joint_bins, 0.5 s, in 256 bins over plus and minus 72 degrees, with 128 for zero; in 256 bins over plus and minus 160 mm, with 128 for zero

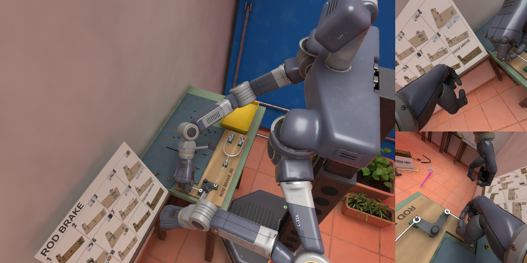R joints -16 51 -61 52 80 -57 -45, 376 233 29, -19 8 -98, -9 99 10, 0, tips 18 38 106, 19 53 107, 7 45 63, -10 43 56, -22 41 51. L joints -66 -65 68 111 55 -44 6, 361 397 65, 0 0 -100, -100 1 0, 3, tips 18 -34 106, 18 -60 108, 7 -44 74, -10 -40 66, -22 -39 60. Torso joints 656. Base. Camera 138 705 1005, 26 -59 -76, -92 -39 0

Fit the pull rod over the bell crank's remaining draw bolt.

127 127 129 125 129 129 125 0 128 128 128 128 128 128 128 128 128 128 128 128 128 128 128 128 128 128 128 128 128 128 9 128 128 128 128 128 128 128 128 128 128 128 128 128 128 128 128 128 128 128
